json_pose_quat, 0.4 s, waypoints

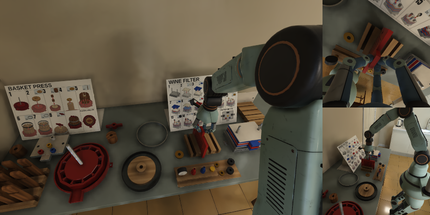R 461 -69 990, 0 -1 -100, 2 -100 1, 5, tips 0 -15 146, 5 7 143, -6 7 143. Base. Head -9 44. Camera 52 197 1561, 71 -11 -69, -15 -99 0
{"arm": {"position": [0.461, -0.069, 0.990], "rotation": [0.004, 1.000, 0.011, -0.002], "gripper": 0.005, "thumb": [0.000, -0.015, 0.146], "index": [0.005, 0.007, 0.143], "middle": [-0.006, 0.007, 0.143]}, "base": [0.000, 0.000, 0.000], "head": [-0.155, 0.763]}

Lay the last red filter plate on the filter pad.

{"arm": {"position": [0.461, -0.069, 0.998], "rotation": [-0.001, 1.000, 0.011, -0.005], "gripper": 0.023, "thumb": [0.000, 0.013, 0.129], "index": [-0.018, -0.013, 0.121], "middle": [0.017, -0.012, 0.121]}}
